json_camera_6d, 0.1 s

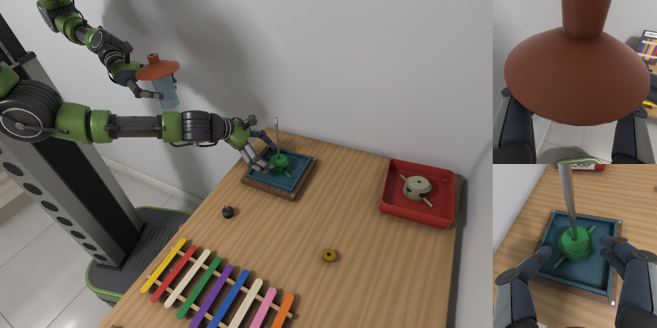R 69 -23 802, 81 53 27, -23 69 -69, 72, tips 0 -44 145, 12 43 146, -12 46 147. L -221 -205 756, 91 40 -5, -33 68 -65, 48, tips 0 33 145, 12 -31 146, -12 -33 146. Base. Camera 606, -13 -72 -68
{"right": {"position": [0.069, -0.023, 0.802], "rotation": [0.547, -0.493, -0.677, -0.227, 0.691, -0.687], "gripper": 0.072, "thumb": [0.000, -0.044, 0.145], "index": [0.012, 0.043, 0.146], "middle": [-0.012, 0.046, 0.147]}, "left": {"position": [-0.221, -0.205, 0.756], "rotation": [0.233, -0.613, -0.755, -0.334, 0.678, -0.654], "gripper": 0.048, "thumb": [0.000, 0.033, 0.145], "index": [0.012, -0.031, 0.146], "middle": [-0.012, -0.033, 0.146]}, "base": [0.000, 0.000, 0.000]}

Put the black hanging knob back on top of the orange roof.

{"right": {"position": [0.037, -0.025, 0.782], "rotation": [0.616, -0.428, -0.661, -0.243, 0.695, -0.676], "gripper": 0.072, "thumb": [0.000, -0.045, 0.145], "index": [0.012, 0.044, 0.146], "middle": [-0.012, 0.045, 0.147]}, "left": {"position": [-0.200, -0.203, 0.748], "rotation": [0.234, -0.612, -0.755, -0.334, 0.679, -0.654], "gripper": 0.033, "thumb": [0.000, 0.021, 0.143], "index": [0.012, -0.022, 0.144], "middle": [-0.012, -0.021, 0.144]}, "base": [0.000, 0.000, 0.000]}
